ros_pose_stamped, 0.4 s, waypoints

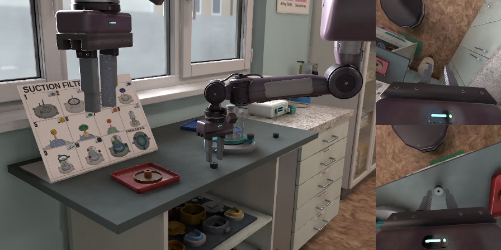R 430 -152 38, 0 0 -100, 57 82 0, 32. L 400 496 334, 0 0 -100, 0 100 0, 30. Base. Camera 92 948 438, 35 -90 -25, -93 -37 1
right_pose: {position: {x: 0.4302, y: -0.1518, z: 0.0377}, orientation: {x: 0.297, y: 0.955, z: -0.001, w: 0.000}}
right_gripper: {position: 0.0317}
left_pose: {position: {x: 0.4002, y: 0.4965, z: 0.3341}, orientation: {x: -0.001, y: -1.000, z: 0.000, w: 0.001}}
left_gripper: {position: 0.0303}
base: {forward: 0.0000, left: 0.0000, turn_left: 0.000}

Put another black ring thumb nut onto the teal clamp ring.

right_pose: {position: {x: 0.4302, y: -0.1514, z: 0.0244}, orientation: {x: 0.297, y: 0.955, z: 0.000, w: 0.001}}
right_gripper: {position: 0.0357}
left_pose: {position: {x: 0.4004, y: 0.4965, z: 0.3340}, orientation: {x: -0.001, y: -1.000, z: 0.000, w: 0.001}}
base: {forward: -0.0001, left: 0.0000, turn_left: 0.000}
